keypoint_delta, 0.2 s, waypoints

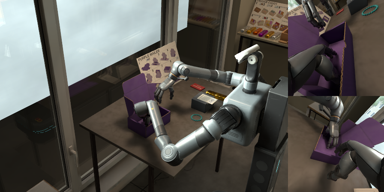R 133 1143 1814, -3 100 -6, -87 -5 -49, 73, tips 17 2 124, 28 91 125, 6 92 124, -17 91 121. L 20 1241 1662, 0 100 0, -21 0 -98, 94, tips 17 9 123, 29 -102 125, 6 -102 125, -17 -101 121. Camera 1263, 0 53 85, 100 0 0

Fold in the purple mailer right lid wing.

R545496554496506467477490490t501500500i500500500m500500500r500500500 L501500500501499503499499495t500499500i500500500m500500500r500500500
